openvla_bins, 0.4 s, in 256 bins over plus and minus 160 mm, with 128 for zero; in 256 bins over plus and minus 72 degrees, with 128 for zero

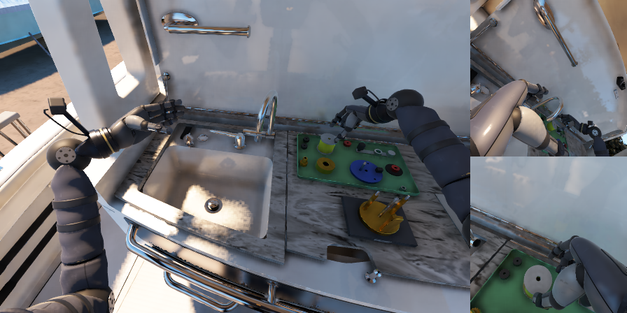R 342 -87 720, -37 61 70, 15 -71 69, 45, tips 15 6 124, 15 88 126, 6 44 74, -10 40 66, -22 39 59. L -145 -94 491, 100 -6 -4, 1 66 -75, 96, tips 15 12 123, 21 -106 124, 4 -106 125, -13 -107 122, -28 -104 102. Base. Camera 543, 0 -70 -72

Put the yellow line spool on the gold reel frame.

133 131 125 128 128 128 118 128 128 128 128 128 128 128 128 128 128 128 128 128 128 128 128 128 128 128 128 128 255 128 128 128 128 128 128 128 128 128 128 128 128 128 128 128 128 128 128
